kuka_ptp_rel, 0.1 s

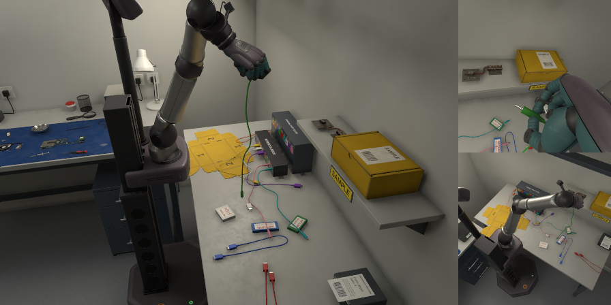R joints 34 27 -74 38 -105 -108 158, 366 -359 1478, 19 27 -95, 82 -57 0, 0, tips 18 36 106, 19 56 107, 7 46 63, -10 43 56, -22 42 51. Torso joints 727. Base. Camera 144 -1278 1819, 13 84 -53, 98 -17 -4

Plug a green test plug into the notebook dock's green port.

PTP_REL {A1 0.13, A2 0.06, A3 0.06, A4 -0.06, A5 0.07, A6 -0.01, A7 0.00}
GRIP(0.3)
SET_base({forward 0.0, left 4.4, turn_left -0.03})
